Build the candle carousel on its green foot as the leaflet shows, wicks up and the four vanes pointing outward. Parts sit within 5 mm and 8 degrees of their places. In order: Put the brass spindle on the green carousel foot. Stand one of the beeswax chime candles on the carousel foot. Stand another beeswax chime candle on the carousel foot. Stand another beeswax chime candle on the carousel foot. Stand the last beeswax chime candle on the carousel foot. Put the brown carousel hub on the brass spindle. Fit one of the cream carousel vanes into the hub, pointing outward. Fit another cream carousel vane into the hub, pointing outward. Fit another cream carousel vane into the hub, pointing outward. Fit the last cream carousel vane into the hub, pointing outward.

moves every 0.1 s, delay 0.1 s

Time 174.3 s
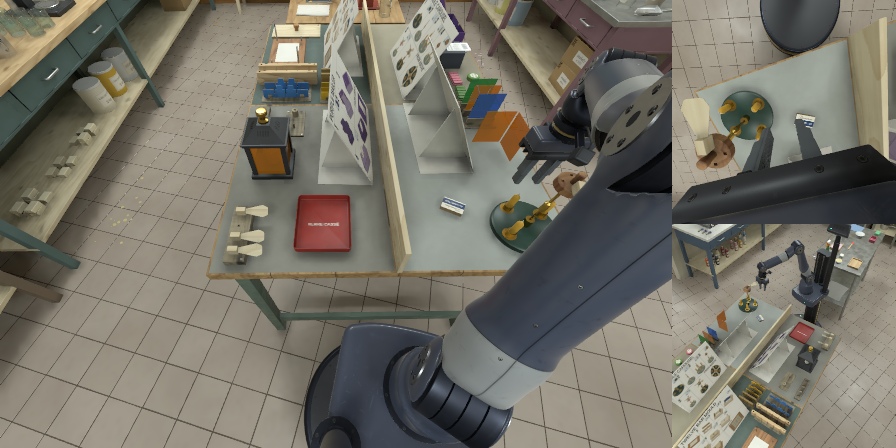C557 R604617355500600499400500495034e562528285

R440512497500484501500
R440512498500483501500
R441512498500483501500
R441512498500482501500
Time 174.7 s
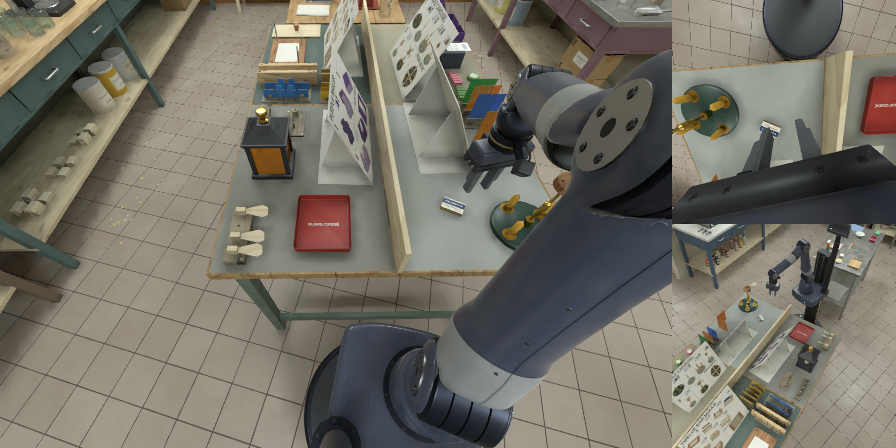C557 R577623354501600499404500471034e553526281

R441512498500482501500
R441513498500482501500
R442513498500481501500
R441513499500481501500
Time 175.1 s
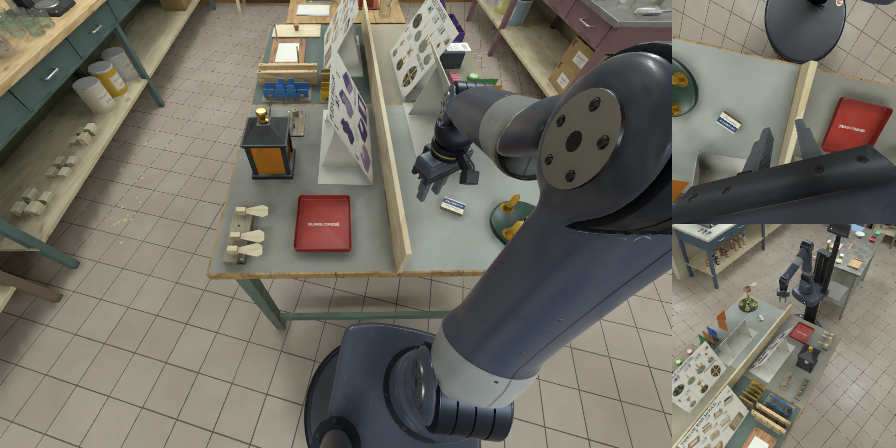C557 R551629354501600499416500445034e546525282

R441513499500481501500
R441513499501481501500
R442513498501482501500
R442514498500482501500
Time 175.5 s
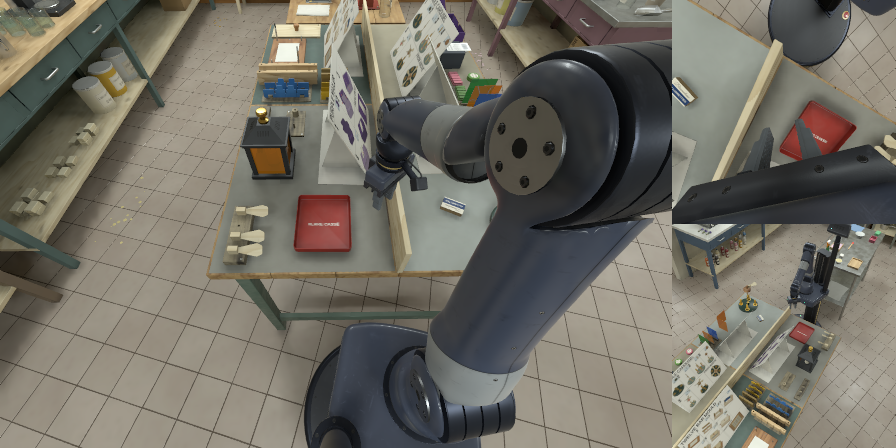C557 R525635353501600500436500423034e538527285

R442514500500482501500
R441514500500483501500
R441514499500483501500
R442514499500484501500
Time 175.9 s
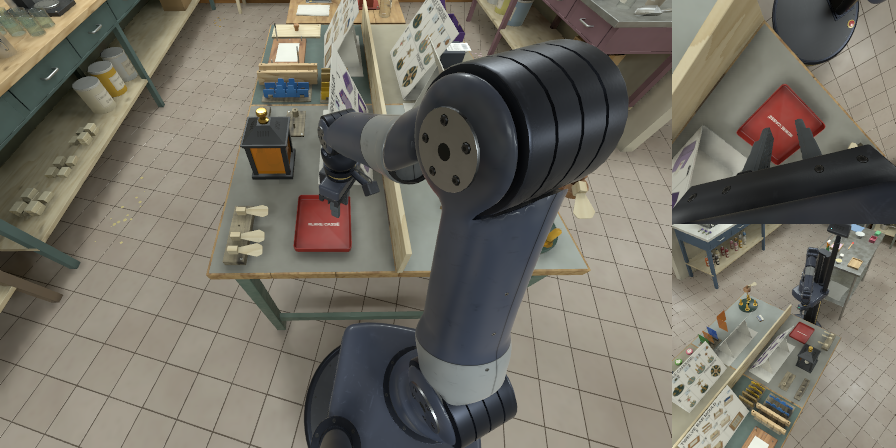C557 R499641353501600500459500409034e526532292

R443514499500485502500
R442515499500485502500
R441515499500486501500
R441516500500487501500
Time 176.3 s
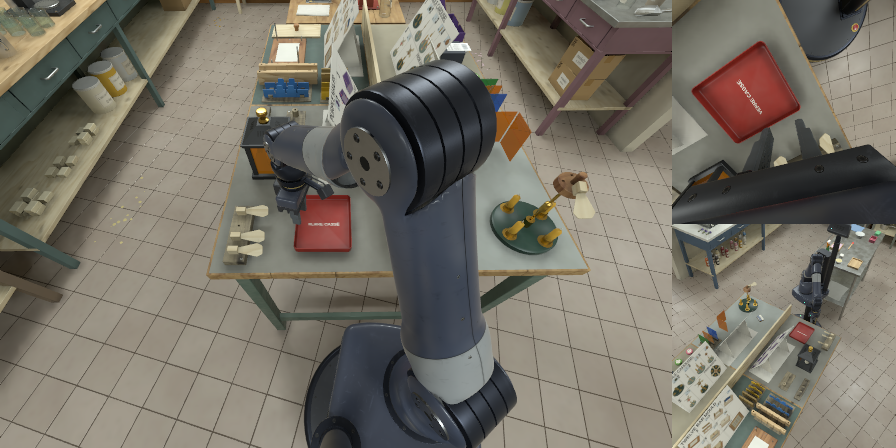C557 R473648352500600499481500402034e512540297

R442517500500488501500
R442517499500489501500
R443518499500491501500
R452518500500494501500
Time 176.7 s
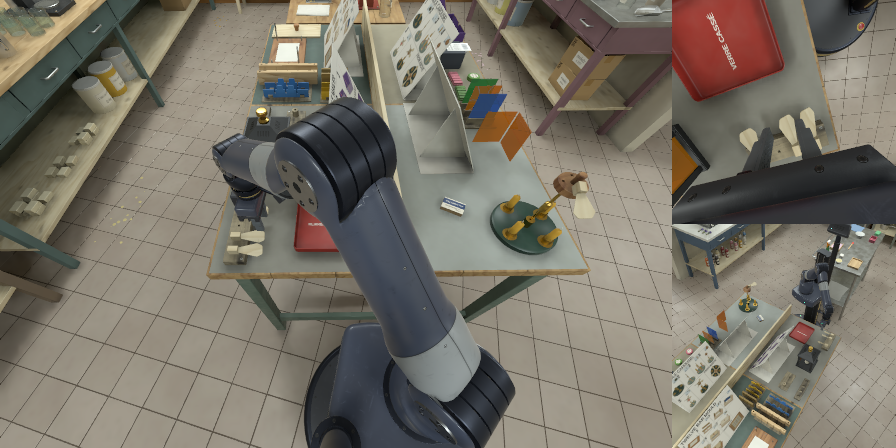C557 R447656352500600499499499400034e497552302

R460517500
R473515500
R485512500
R493506500
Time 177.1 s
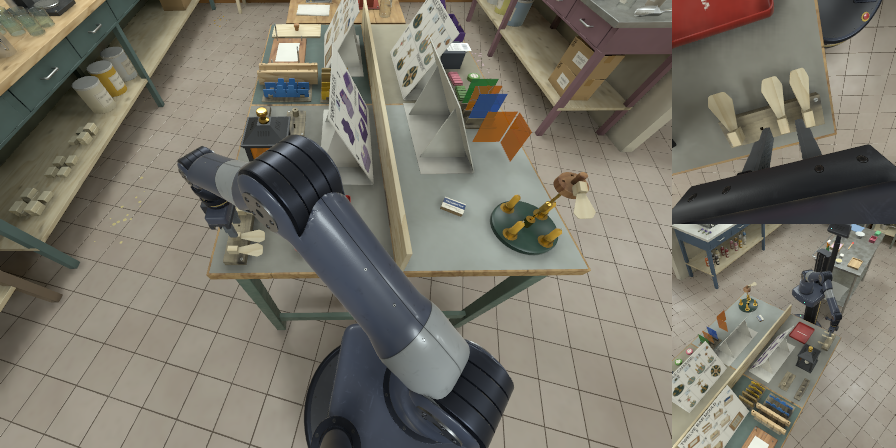C557 R432663352500600499502499400034e488563304

hold
hold
hold
hold
hold
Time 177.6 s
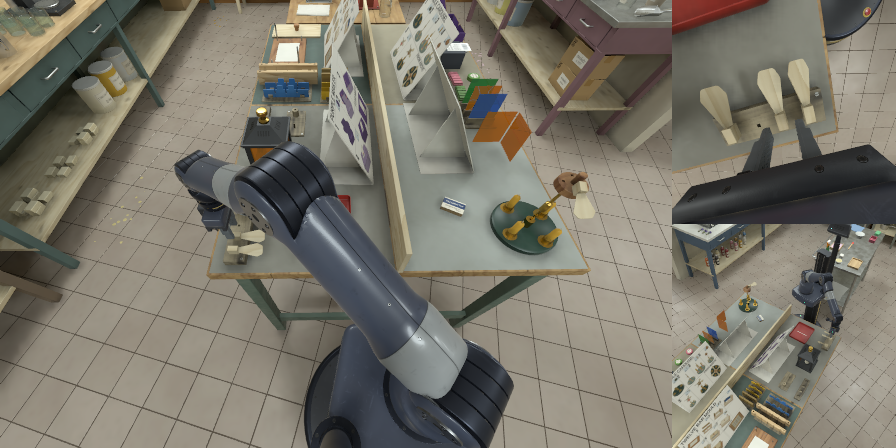C557 R430664352500600499502499400034e488563304

R502500500
R503500500
hold
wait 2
R500506501501501500500
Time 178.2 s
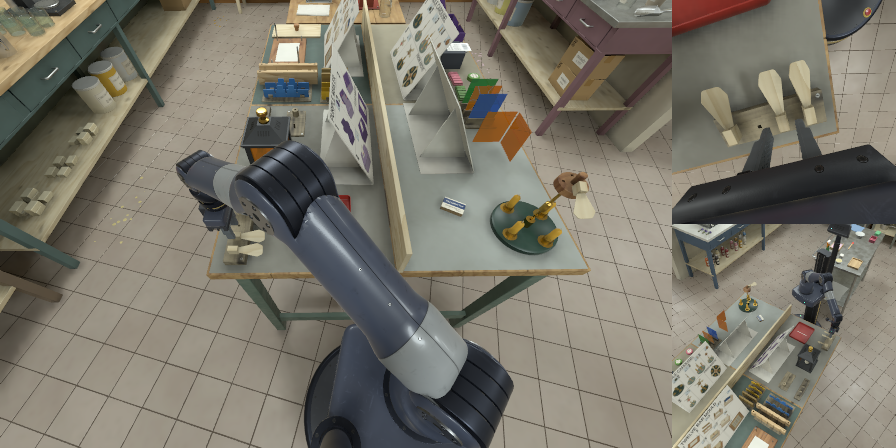C557 R431664352500600499502499400034e488563304

R499514502
R499519501
R500519500
R501515500
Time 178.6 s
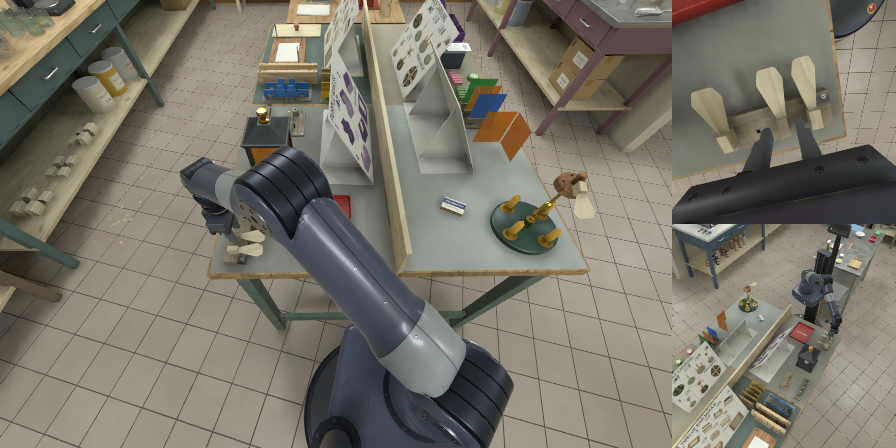C557 R430672352500600500501500400034e486567305

R501509500
R501504500
hold
hold
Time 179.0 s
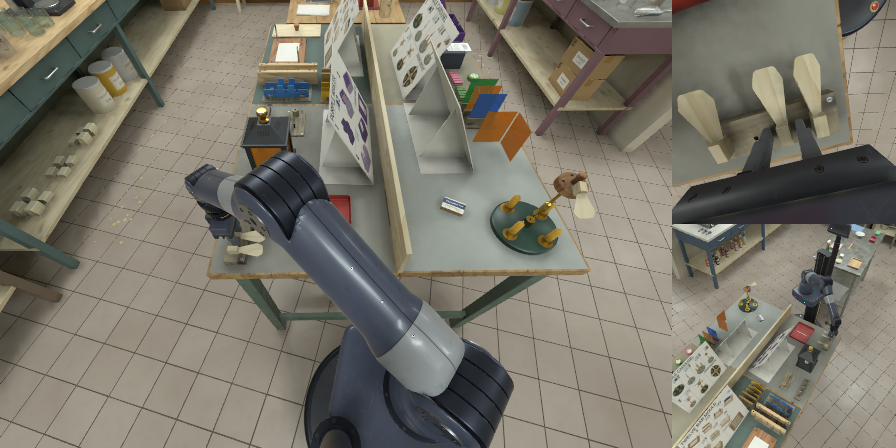C557 R431675353500600500501500400034e485569306

R501499499501501500466
hold
R501499499500500500500
hold
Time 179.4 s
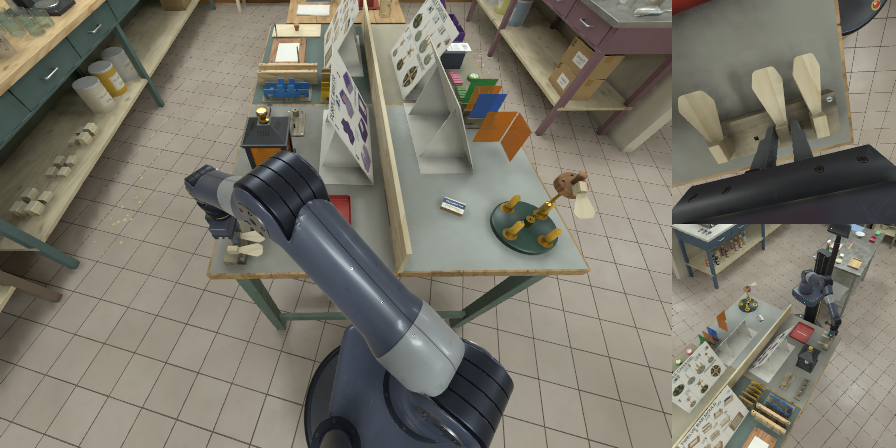C557 R431675352500600500501500400016e485568306

hold
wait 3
R500495500
R500490500
R501484500
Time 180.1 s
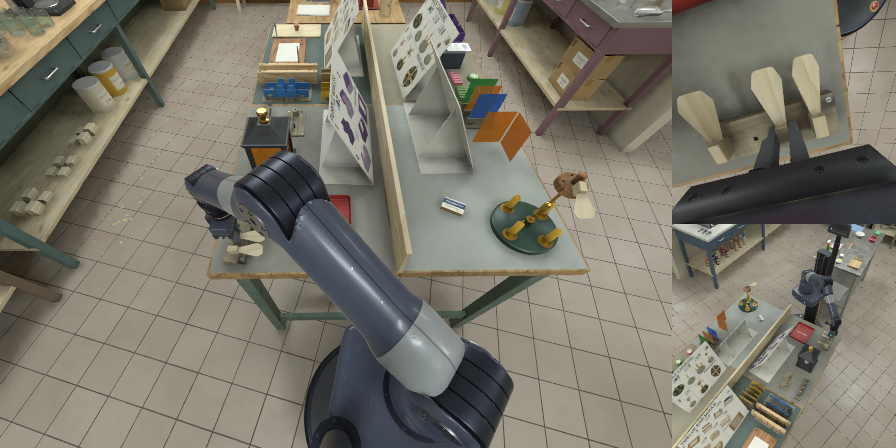C557 R431674352500600500501500400015e485568306

R501481500
R501477500
R504476499
R517476500500498500500
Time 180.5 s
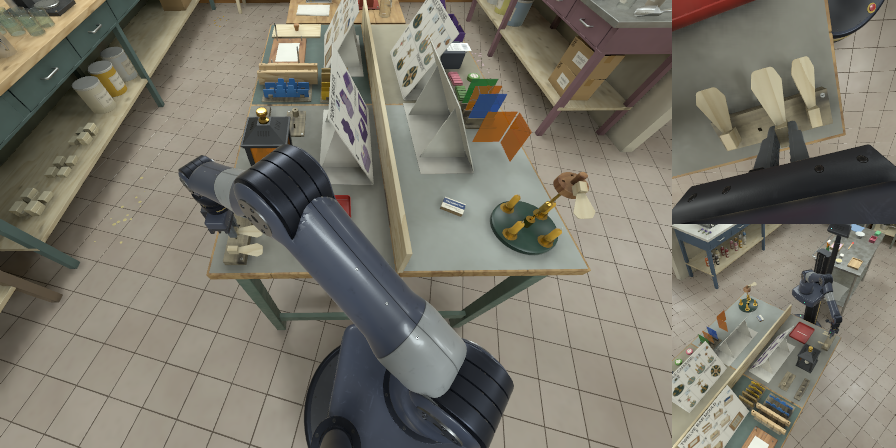C557 R431665353500600501501501400015e488563304

R534477502500496500500
R548477504500494500500
R556478504500493499500
R560478504500492499500
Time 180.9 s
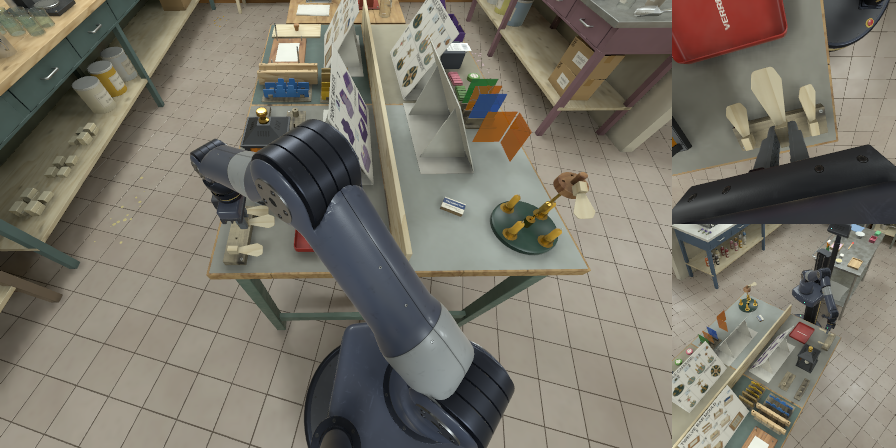C557 R446655354499600501508501400015e500549302

R562478504500491499500
R562479505500490500500
R561480505500490499500
R561481505500489499500
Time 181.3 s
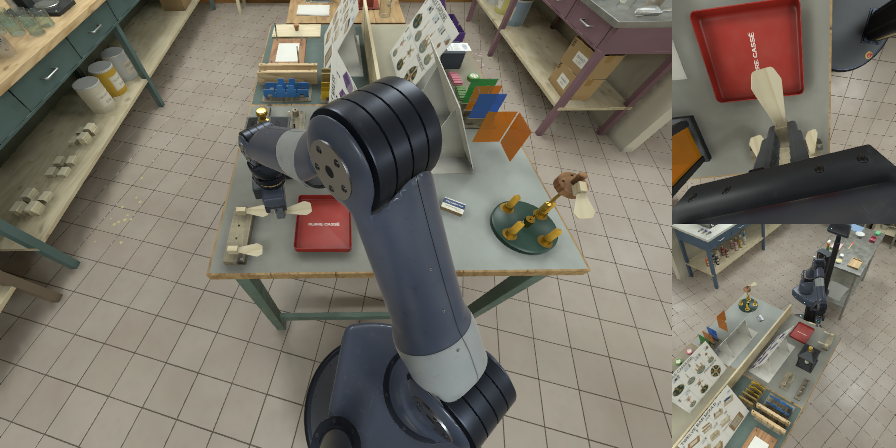C557 R473646356499600501522501402015e517538297

R561481505500489499500
R562481505500488499500
R562481505500487499500
R561481505500487499500
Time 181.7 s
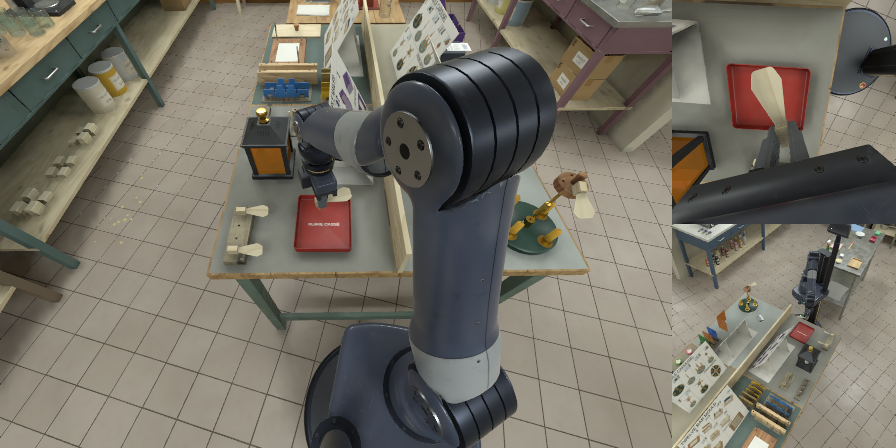C557 R500638359500600501539501408015e530531292

R561481505500487499500
R561481505500487499500
R562481505500487499500
R562482506500487499500
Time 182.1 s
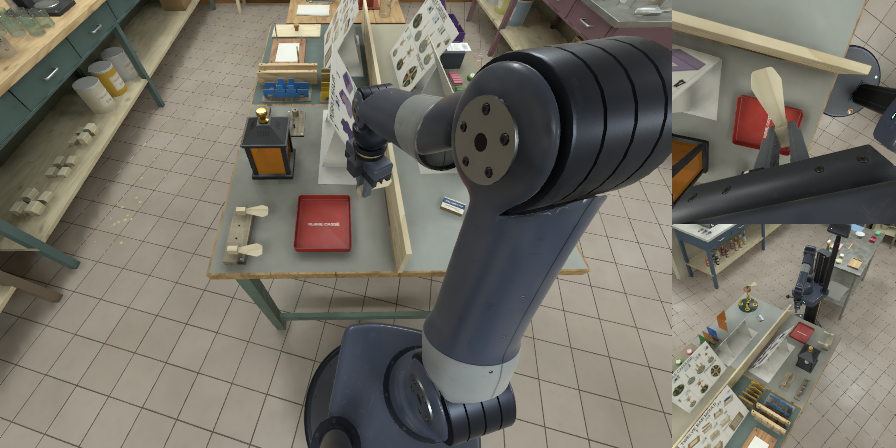C557 R526630361500600501556501417015e541527287

R563482506500486499500
R560482506500487499500
R561482506501487499500
R562483506501487499500
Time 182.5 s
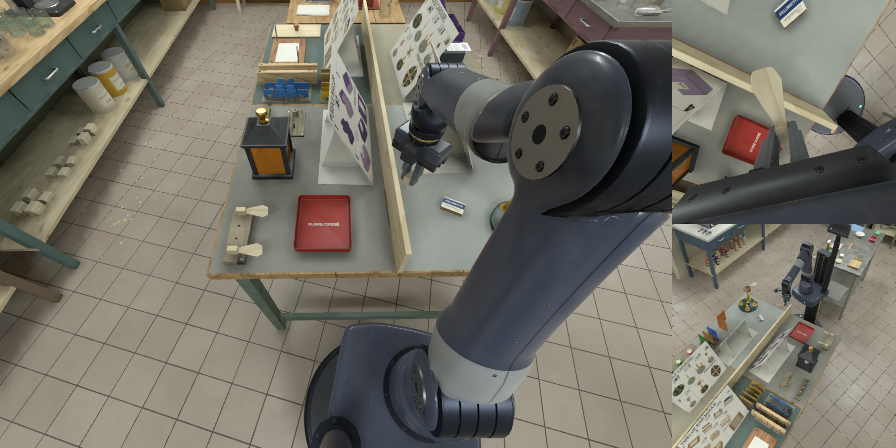C557 R553622363500600501572500430015e549527285

R561483505500487499500
R563483506500487499500
R562485506500488499500
R562486506500489499500
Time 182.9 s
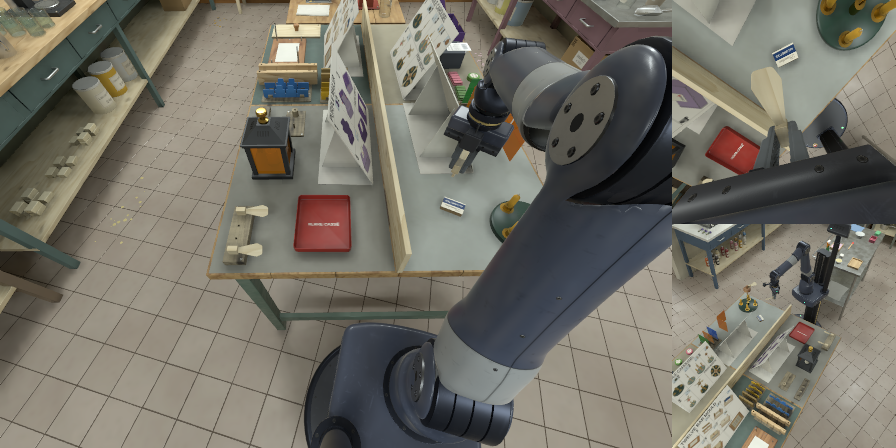C557 R581614366500600501584501446015e557529288

R563486506500489499500
R563488506501490499500
R563489506501490499500
R562491506500491499500
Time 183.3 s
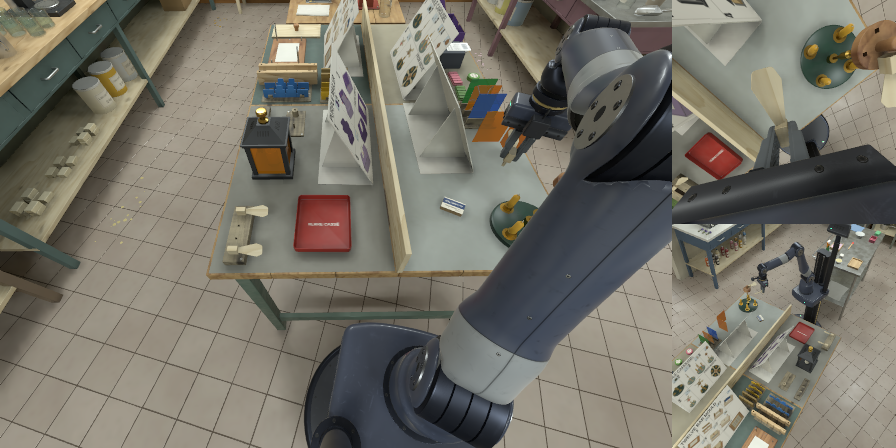C557 R608609368500600502592501460015e569534295

R562494506500492499500
R564500505500492500500
R562505505500493500500
R551513505501496499500
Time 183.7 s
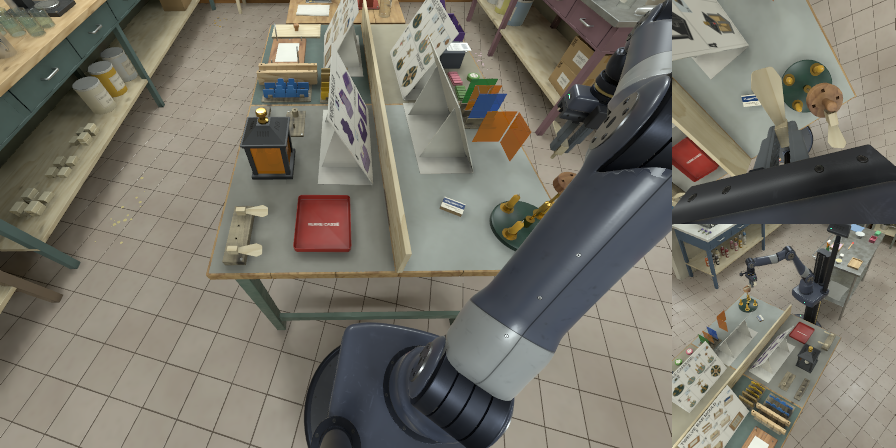C557 R636608370499600501596501472015e585547304

R538520503501498499500
R522521502
R509517501
R502509500
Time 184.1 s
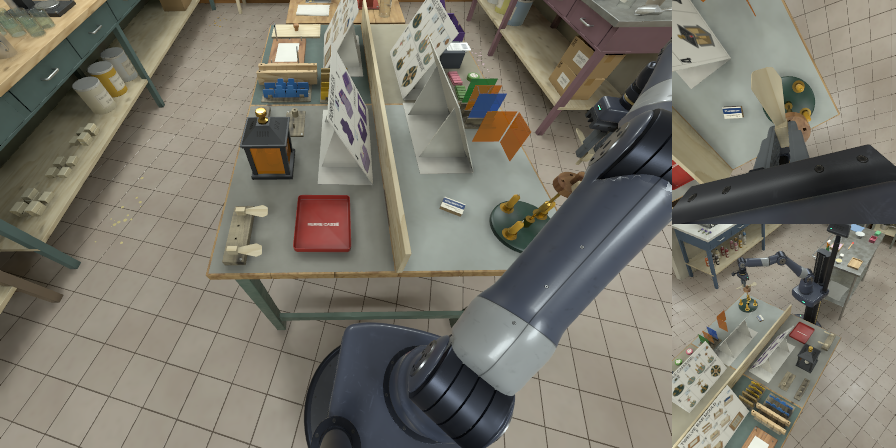C557 R650616372500600502597501475015e593556308

hold
R499500498
hold
hold
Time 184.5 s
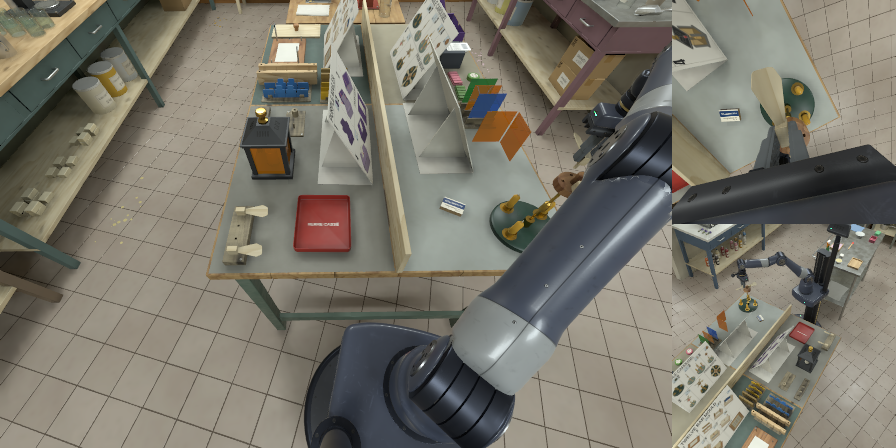C557 R651618372500600502597500475015e593556307

hold
hold
R499499499
R498499499
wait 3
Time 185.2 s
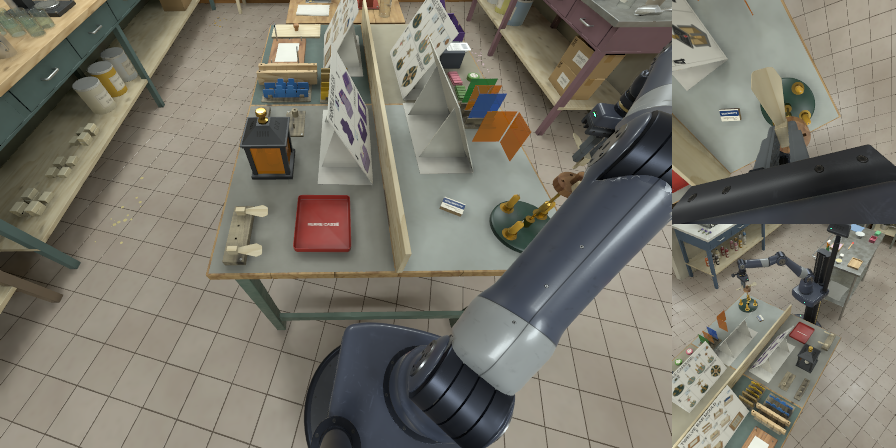C557 R650618372500600502597500475015e593556307

R499500494
R499501490
R499502491
R499504496499500500500
R500504499
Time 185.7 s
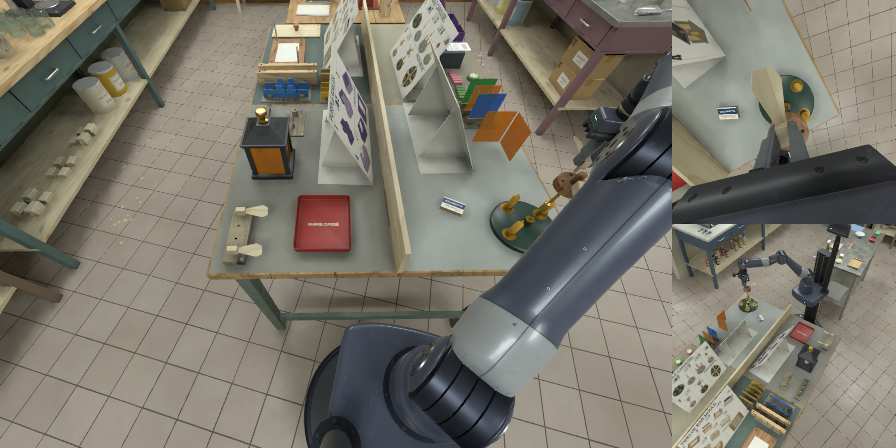C557 R650619369500600502597500475015e592553306

R500504500
R500505499
R499507499
hold
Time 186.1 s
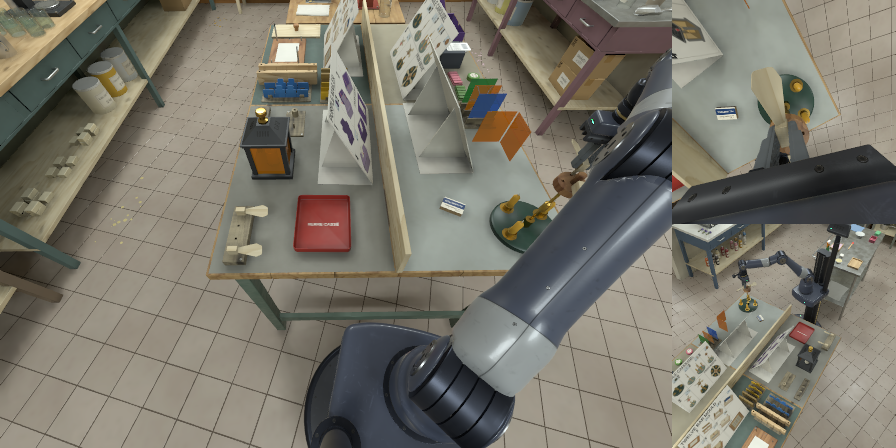C557 R650621369500600501597500475015e593554306

hold
hold
R500505501
R500510504
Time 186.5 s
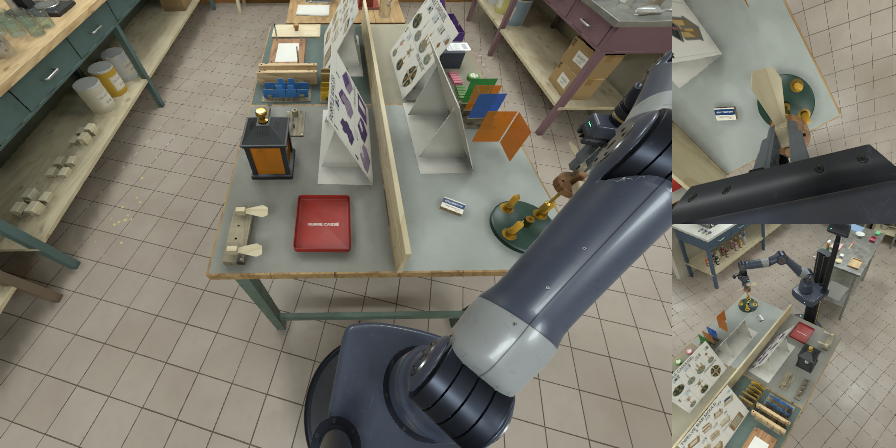C557 R650623370500600501597500475015e593554307

R500509503
R500504500
R499501499
hold
